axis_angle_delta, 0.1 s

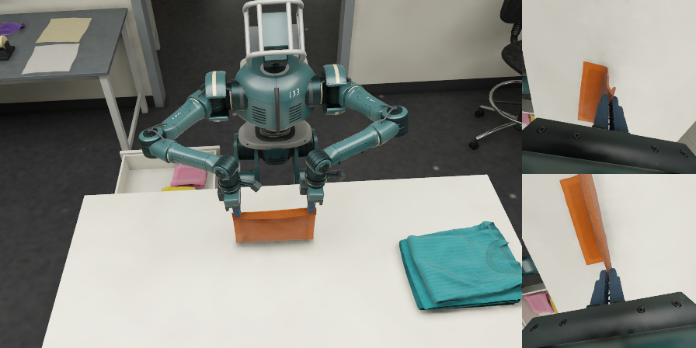R 472 -156 994, 1 9 -100, 100 -2 1, 4. L 472 86 995, 2 -8 -100, 100 -1 2, 4. Base. Camera 1572 -74 2281, -70 0 -71, 4 100 -4

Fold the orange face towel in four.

right position: 1.7 0.0 -1.7; rotation: -0.41 -0.82 0.41 1.2; gripper: 0.2
left position: 1.7 0.0 -1.7; rotation: 0.00 -1.00 0.00 1.0; gripper: 0.3
base: 0.0 0.0 0.0
